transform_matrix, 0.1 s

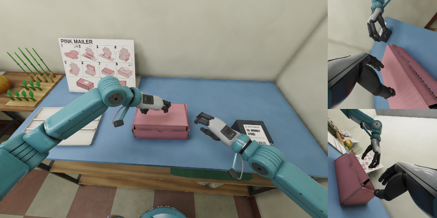R 444 -145 130, 62 38 -69, 46 54 70, 25, tips 15 27 124, 21 67 125, 4 67 125. L 511 37 138, 40 -2 -91, -9 99 -6, 70, tips 16 -4 125, 21 -89 125, 4 -90 125. Base. Head 0 50. Camera 155 0 574, 64 0 -77, 0 -100 0
right matrix: -0.640 0.456 0.618 0.444 0.750 0.545 0.375 -0.145 -0.166 0.704 -0.691 0.130; gripper: 0.025; thumb: 0.015 0.027 0.124; index: 0.021 0.067 0.125; middle: 0.004 0.067 0.125
left matrix: -0.911 -0.088 0.404 0.511 -0.107 0.994 -0.023 0.037 -0.399 -0.064 -0.915 0.138; gripper: 0.070; thumb: 0.016 -0.004 0.125; index: 0.021 -0.089 0.125; middle: 0.004 -0.090 0.125
base: 0.000 0.000 0.000
head: 0.000 0.871

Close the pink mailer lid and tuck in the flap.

right matrix: -0.515 0.497 0.698 0.440 0.843 0.442 0.307 -0.190 -0.156 0.746 -0.647 0.128; gripper: 0.026; thumb: 0.015 0.026 0.125
left matrix: -0.955 -0.131 0.264 0.481 -0.139 0.990 -0.012 0.025 -0.260 -0.048 -0.964 0.135; gripper: 0.071; index: 0.021 -0.090 0.125
head: 0.002 0.870
